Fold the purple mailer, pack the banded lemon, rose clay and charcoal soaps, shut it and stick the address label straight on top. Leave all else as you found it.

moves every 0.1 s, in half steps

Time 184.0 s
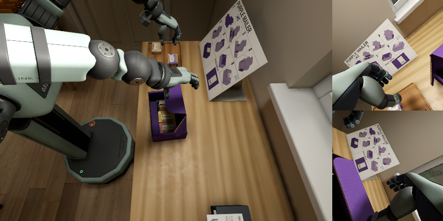C563 R512607320517598503586483548076t512495604i517584605m503584606r489585602e426530278 L504613384498599490402496483036t512485604i518437605m503436605r489436602e435557431

R502496474495474506500 L511500491508528500500t500504500i500496500m500496500r500496500e498494496
R505496477496476504500 L511498486507530498500t500501500i500499500m500499500r500499500
R505500477496476504500 L509500481507534498500t500505500i500495500m500496500r500496500
R505502480496478504500r500501500 L508500480507534498500t500501500i500499500m500499500r500499500
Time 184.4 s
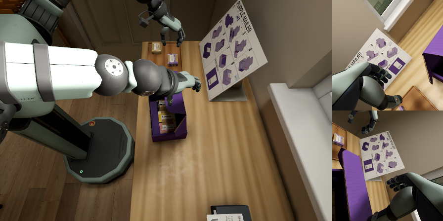C563 R513606315513599502577489563078t512494604i517585605m504584606r489585602e428533272 L506613382497600497400497505042t512488604i518433605m503433605r489433602e435556430

R506502479496478504500 L509500476506536500500t501504500i500496500m500496500r500496500
R506504479496478504500 L509498473504538498500t501501500i500499500m500499500r500499500
R508506480496480504500 L508498471504538498500t500505500i500496500m500496500r500496500
R507508481496482504500 L508498471504536498500t500502500i500499500m500499500r500499500
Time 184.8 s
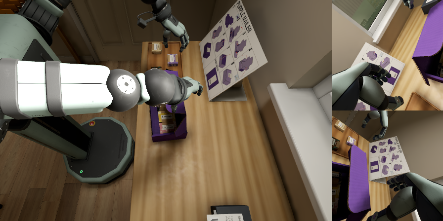C563 R514608311509600501566493575078t512494604i517585605m504584606r489586602e431536269 L509613377498600502405497532048t513491604i518430605m503430605r489430602e437557429

R505508483496482504500 L506498470504536498500t500504500i500496500m500496500r500496500
R505510483496482504500t500499500m500501500 L506500470501536499500t500501500i500499500m500499500r500499500
R507510484496482504500 L506500467501536499500t500504500i500495500m500495500r500496500
R507510484497482503500 L506498467501536499500t500502500i499498500m500498500r500499500
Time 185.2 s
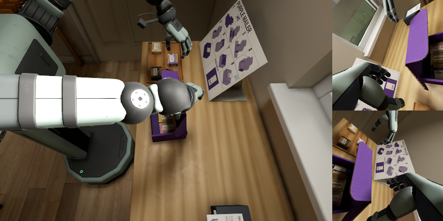C563 R516610307506600498556498583079t512493604i517585605m504585606r489586602e435540268 L511613371499600504417497555054t512494604i518427606m503427605r489427602e439558426

R507510484496482502500 L506498464501536499500t500505500i499496500m500495500r500495500
R507512484496482502500 L506498464501536499500t500507500i500494500m501494500r500493500
R508512486496484504500 L505498466500536497500t500510500i500491500m501491500r500490500e523512475
R507512487497486503500 L505498469500532497500t500508500i500492500m500492500r500492500
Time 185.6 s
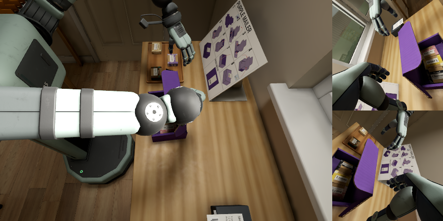C563 R518613304504600496544501590079t512493604i517585605m504585606r489586602e440544267 L513613363502600505434497575069t512502605i518419606m504420606r489419603e442558422

R501506493499492501500 L501500482499520499500
R497502497
hold
hold
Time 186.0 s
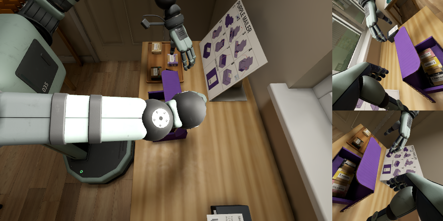C563 R518614303504600496541502591079t512493604i517585605m504585606r489586602e441545267 L513613361503600504441498581079t512506605i517415606m503415606r489415603e444559420

hold
R500502500 L501504499
R500524503500498500500 L501526493
R502548507 L502548489
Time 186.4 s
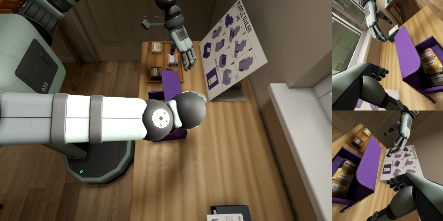C563 R519615303504600496541502591079t512493604i517585605m504585606r489586602e442546267 L513615360503600504441498581079t512506605i517415606m503415606r489414603e444560420

R503564508499496499500 L504562487503502500500
R503562508t500501500m500499500r500499500 L504562487i500499500m500501500
R499556507500500500500 L500556486500500500500t500498501m501500500r500501500
R493548507501504501500t500503500i500498500 L495548487497496500500t500491502i500503501m500502500r500503500
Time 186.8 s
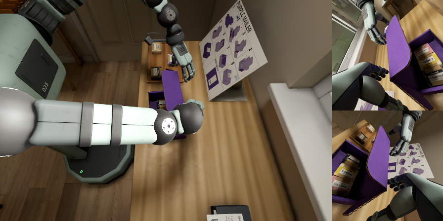C563 R520629305504600495539503592078t512494604i517585605m504585606r489585602e446551269 L515628358503600506442497581078t512506605i517415606m503415605r489415603e448565419

R486528506504514504500m500500499r500497500 L487528488493486502500t500498500i500501500m500502500r500502500
R479510505509524508500t500509502i500495501m500498500r500496500 L481510491490476505500t500498500i500502500m500504500r500504500
R476500505513528510500t500502500i500499500m500499500r500500499 L477502492486472506500t500501499i500500499
R476500505514530511500t500503500i500497500m500496500r500498500 L477502489485470508500t501499499i500499499m500504500r500504500
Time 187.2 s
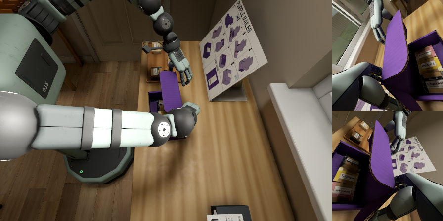C563 R516633306499600501552500585070t512500605i517581606m504583605r489582602e445551267 L512632355500600499431501572070t512502605i517420607m503419605r489419603e447568422

R479502505516532509500i500497499m500495500r500497500 L480502489482468508500i500497499m500503500e498522520
R480502503516530509500t501507501i500497501m500497500r500494500 L481502491483470506500t501497500i500499499m500504500r500503500
R482504505514528508500t502522500i500489501m500493500r500495500 L483504492483472503500t501496500i500492498m500500499r500501500
R483502506514524505500t502527498i500486500m500492500r500495500 L484502491483474501500t502488501i500498500m500503500r500501500
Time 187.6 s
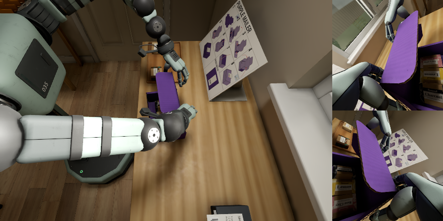C563 R513634308493599513570495572060t511505605i517576606m504578605r489577602e443550262 L508633353497599486417505555066t510501604i517421607m503422605r489422603e446572426

R480502506516524501500t503534494i500481499m500490500 L483504489484476499500t503475500i500507501m500507500r500501500
R479506505517522497500t503527493i500486498m500492499 L478508491484478493500t504471498i500515502m500509500r500502500
R468516502517512485500t501483500i501505499m500501500r500498500e487512458 L470516491488486481500t505466493i500519501m500510499
R456524497515504473500t500481501i501500499m500496500r500491500 L460526493495496468500t504475493
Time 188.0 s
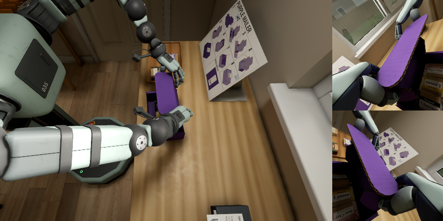C563 R509635309500597525579484559028t513527603i517566606m504569605r489574602e440550255 L504635351505597475410516541032t512476604i517431608m504431605r489423602e444576431

R452532496512496464500t500474501i501504499m500500501r500495500 L456532494497504462500t500520500i501497497m500497500r500504500
R456536494512494461500t501485499m500498500r500497500 L456538494499506460500t499528502m500497501r500506500
R463542495509492462500t502487499i501504500m500504500r500504500 L462544497499508460500t499534501i501494496m500494501r500502500
R470540494509492464500t502491499i501505500m500505500r500505500 L469542498502510463500t500522498i500496497
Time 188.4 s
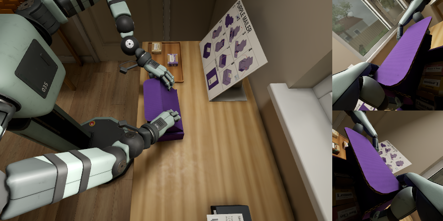C563 R501642308524591533569460560057t512500604i518571605m504569605r489569602e439558245 L497642350531591473419541543054t512495604i518427605m503429605r489428603e440586439

R483526495505494477500t502495500 L480526501502506477500t501514498
R491510497t501500501i500498501m500499500r500501500 L490510502t501503500i500502500m500501500r500501500
Rt500513502i499492501m500495500r500496500 Lt501483502i500510501m500504499r500504500
Rt500526501i499485500m500492499r500492500 Lt501468501i500516501m500508499r500507500
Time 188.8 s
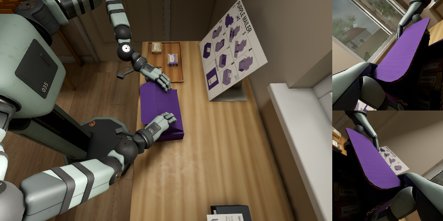C563 R499646308533588536563452561062t513498604i518574605m504570605r489572602e440564241 L495645350539588473425548545064t512504604i518426604m504429605r489428603e438591441

Rt502537496i499479497m500490498 Lt502459496i500523499m500510498
Rt502528496i500481497 Lt502475497m500506499
Rt502516496i500484497m500490499r500498500 Lt502488497i499516498m500509499r500503500
R497500500t500504499i500488499m500492500r500495500 Lt500497499i499513498m500508500r500506500
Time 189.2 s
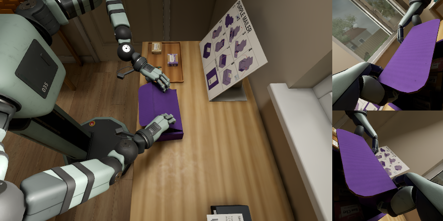C563 R499646308532588536563452561023t513525603i517561605m504560604r489565602e440564241 L495645350539588473425548545024t514475603i518439605m504438604r489434603e438591441

Rt499499500i500491500r500492500 Lt499499499i500511498r500509500
Rt499498500i500493499r500490500 L499502501t499501500i500508499m500503501r500510500
Rt499499500i500495499m500500501r500492500 Lt499502500i500505500m500500501r500509500
R497494497497498500500t500502500i500498500r500499500 Lt500503500i500504500m500499501
